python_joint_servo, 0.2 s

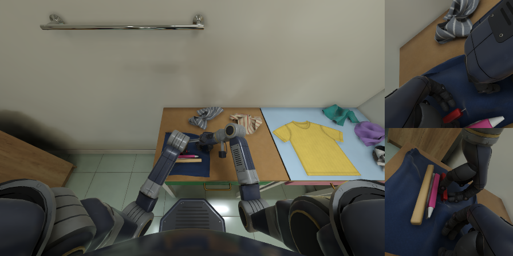R joints 3 11 -10 92 35 -86 -63, 425 -65 795, 0 0 -100, 30 95 0, 19, tips 15 30 124, 24 64 125, 7 64 125, -10 40 66, -22 39 60. L joints -39 9 9 98 -16 -87 35, 414 46 799, -21 -3 -98, -97 -12 21, 21, tips 15 -29 124, 23 -65 126, 7 -65 125, -10 -40 66, -21 -39 60. Torso joints 596. Base. Head 0 54. Camera 105 0 1448, 58 0 -81, 0 -100 0
right.servo_j([0.045, 0.190, -0.168, 1.599, 0.612, -1.493, -1.093])
right.gripper.move(0.019)
right.move_thumb(0.015, 0.030, 0.124)
right.move_index(0.024, 0.064, 0.125)
right.move_middle(0.007, 0.064, 0.125)
right.move_ring(-0.010, 0.040, 0.066)
right.move_little(-0.022, 0.039, 0.060)
left.servo_j([-0.681, 0.157, 0.161, 1.718, -0.281, -1.516, 0.608])
left.gripper.move(0.021)
left.move_thumb(0.015, -0.029, 0.124)
left.move_index(0.023, -0.065, 0.126)
left.move_middle(0.007, -0.065, 0.125)
left.move_ring(-0.010, -0.040, 0.066)
left.move_little(-0.021, -0.039, 0.060)
torso.move(0.596)
base.move(0.000, 0.000, 0.000)
head.move(0.002, 0.951)

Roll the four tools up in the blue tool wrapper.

right.servo_j([0.045, 0.188, -0.167, 1.594, 0.613, -1.489, -1.098])
right.gripper.move(0.012)
right.move_thumb(0.015, 0.037, 0.122)
right.move_index(0.023, 0.061, 0.125)
right.move_middle(0.007, 0.060, 0.124)
right.move_ring(-0.010, 0.040, 0.063)
right.move_little(-0.021, 0.040, 0.058)
left.servo_j([-0.693, 0.130, 0.148, 1.734, -0.313, -1.480, 0.635])
left.move_ring(-0.010, -0.040, 0.067)
head.move(-0.001, 0.951)
